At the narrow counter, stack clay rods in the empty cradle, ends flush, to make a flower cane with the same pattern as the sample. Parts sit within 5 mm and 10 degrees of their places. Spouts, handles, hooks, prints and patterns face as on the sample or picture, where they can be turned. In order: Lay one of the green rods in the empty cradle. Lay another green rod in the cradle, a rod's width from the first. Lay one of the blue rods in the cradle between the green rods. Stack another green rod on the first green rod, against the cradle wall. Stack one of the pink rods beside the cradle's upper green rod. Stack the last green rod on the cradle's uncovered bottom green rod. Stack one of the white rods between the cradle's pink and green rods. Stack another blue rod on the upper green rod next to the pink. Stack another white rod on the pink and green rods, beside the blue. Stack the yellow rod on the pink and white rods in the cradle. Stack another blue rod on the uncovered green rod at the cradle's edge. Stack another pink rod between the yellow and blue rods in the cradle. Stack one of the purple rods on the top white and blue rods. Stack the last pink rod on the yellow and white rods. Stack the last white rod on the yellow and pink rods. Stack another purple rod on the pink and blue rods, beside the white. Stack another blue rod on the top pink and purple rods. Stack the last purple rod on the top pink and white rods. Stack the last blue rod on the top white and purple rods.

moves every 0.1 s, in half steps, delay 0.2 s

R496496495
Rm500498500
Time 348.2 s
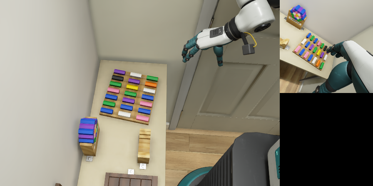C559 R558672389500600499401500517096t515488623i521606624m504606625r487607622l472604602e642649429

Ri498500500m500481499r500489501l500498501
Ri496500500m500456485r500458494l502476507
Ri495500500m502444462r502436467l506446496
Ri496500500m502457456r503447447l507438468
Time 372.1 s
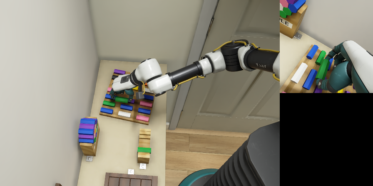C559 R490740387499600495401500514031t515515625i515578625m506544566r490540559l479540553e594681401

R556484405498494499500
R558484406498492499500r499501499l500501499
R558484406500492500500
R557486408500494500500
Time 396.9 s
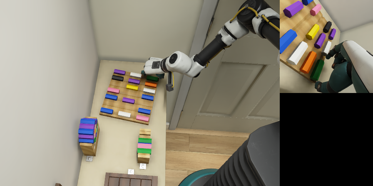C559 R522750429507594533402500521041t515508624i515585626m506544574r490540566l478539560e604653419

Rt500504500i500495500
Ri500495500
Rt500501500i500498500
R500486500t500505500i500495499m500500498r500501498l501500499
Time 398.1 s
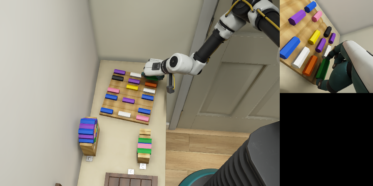C559 R521746423506594533402500520032t515515624i515578625m506544569r490540561l479539555e595641422

R491480393498494499500m500500497r500501498
R487480390499494502500
R486480392499494502500m500501499r500501499l500501499
R485480391500492500500
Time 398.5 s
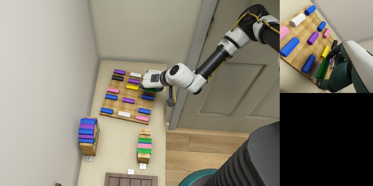C559 R519741400505595531401500516032t515515625i515578625m506544565r490540559l479540553e609668412

R486482392498492499500
R488482393497494500500r499501499
R488482396497494500500
R488482396497494500500
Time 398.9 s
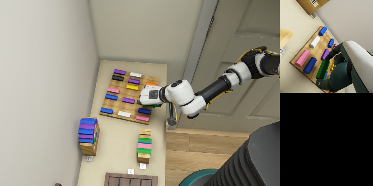C559 R516737378504595530401500511032t515515625i515578625m506545565r490541558l478541552e613693388

R488484399500494500500
R490490407500496500500
R493502430498496499500
R495514456
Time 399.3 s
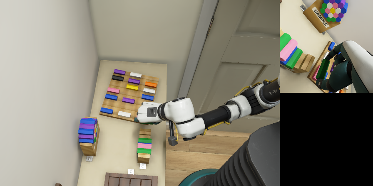C559 R514735360502596529400500508032t515515625i515578625m506545565r490542557l478541552e612704366

R497516480
R499508492
hold
hold
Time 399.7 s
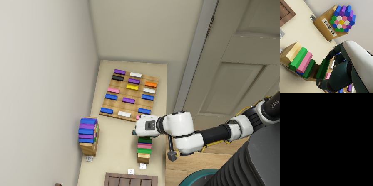C559 R513737350502596529400501506032t515515625i515578625m506545565r490542557l478541552e612707351

R501516496
R502534494502498501500
R502538497
R501524498t500506499i500494500
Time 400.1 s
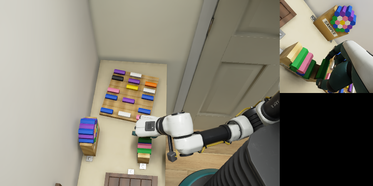C559 R513738350502596528400500506032t515515625i515578625m506545565r490542557l478541552e612707350

R500510500t500502500i500498500
Rt500499500i500501500
Rt500497500i500503500
R500498497t500495500i500505500
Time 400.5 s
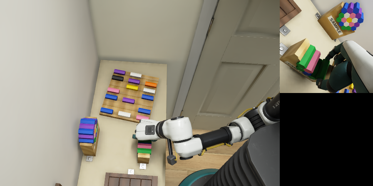C559 R513744349501596529400500505032t515515625i515579625m506545565r490542557l478541552e614707350

Rt500494500i500506500m500499504r500500503l500498502
Rt500496500i500504500m500499507r500499504l501498503
Rm500499507l501499505
R501496498m500500505r501498504l501500504
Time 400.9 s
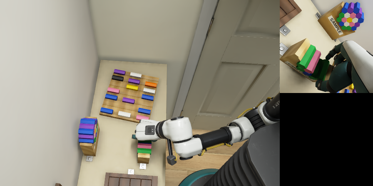C559 R513744349501596529400500505039t515510625i515584625m506545565r490542558l478541553e614707350

R501484498m500500503l500500503
R500470500r500499503
R498454513497500500500l500500502
R498448533497502500500
